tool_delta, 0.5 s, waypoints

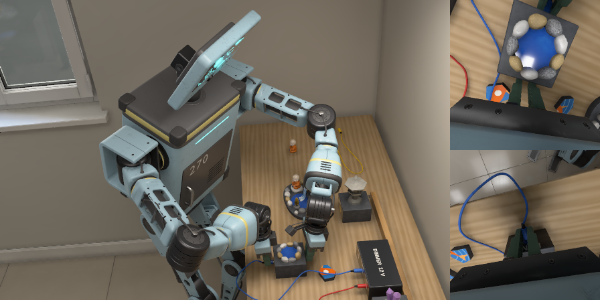R 2 1358 1194, 11 99 0, 0 0 100, 11. L 136 1354 1200, -16 99 -1, -10 0 100, 14. Base. Camera 1398, -6 60 80, 99 10 0

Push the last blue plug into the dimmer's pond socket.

R485500502500497500489 L507500501500502500501 B500500500
